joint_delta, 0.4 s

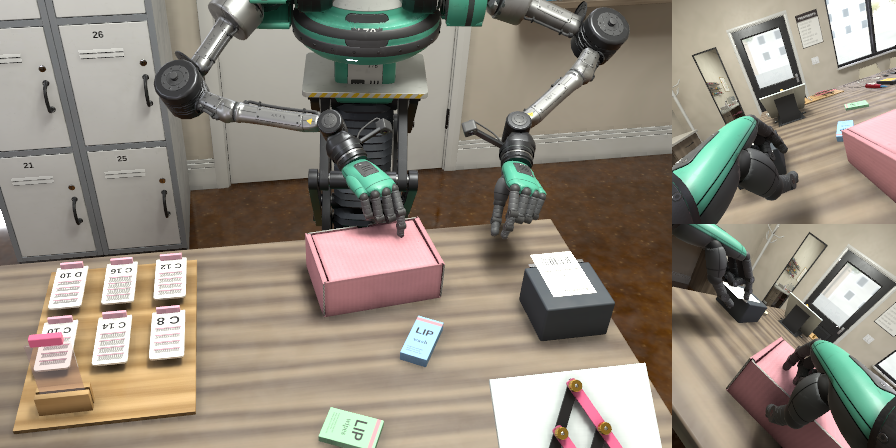R joints 55 37 -79 114 7 -48 62, 477 46 74, 33 24 -91, 77 49 41, 36, tips 15 12 125, 15 82 125, 6 44 74, -10 40 66, -22 39 60. L joints 18 73 -44 122 -18 -37 111, 510 246 97, 55 -28 -78, -83 -21 -51, 17, tips 15 -25 124, 15 -69 125, 6 -43 74, -10 -40 66, -21 -39 60. Torso joints 309. Base. Camera 1628 -25 937, -80 -2 -60, -3 100 0

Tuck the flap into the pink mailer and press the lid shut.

R501499498496506498498497t500500500i499493500m500500500r500500500l500500500 L391480538425121466708485t501489498i502511498m500500497r500500497l500500498 B500500500
